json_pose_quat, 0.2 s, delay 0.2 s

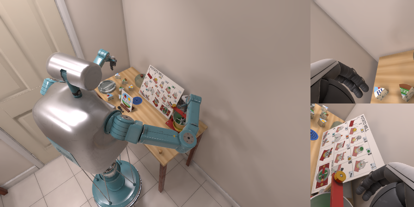R 521 -353 266, 2 2 -100, 81 59 3, 43, tips 15 18 124, 24 76 125, 6 76 125. L 615 371 272, 0 3 -100, -90 -44 -1, 41, tips 15 -19 125, 24 -75 125, 7 -75 126. Base. Camera -264 -586 1211, 57 34 -75, 52 -86 0
{"right": {"position": [0.521, -0.353, 0.266], "rotation": [0.006, 0.452, 0.892, 0.013], "gripper": 0.043, "thumb": [0.015, 0.018, 0.124], "index": [0.024, 0.076, 0.125], "middle": [0.006, 0.076, 0.125]}, "left": {"position": [0.615, 0.371, 0.272], "rotation": [0.012, -0.849, 0.529, 0.006], "gripper": 0.041, "thumb": [0.015, -0.019, 0.125], "index": [0.024, -0.075, 0.125], "middle": [0.007, -0.075, 0.126]}, "base": [0.000, 0.000, 0.000]}

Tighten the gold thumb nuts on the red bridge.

{"right": {"position": [0.496, -0.434, 0.244], "rotation": [0.005, 0.355, 0.935, 0.015]}, "left": {"position": [0.616, 0.371, 0.272], "index": [0.023, -0.074, 0.125]}}
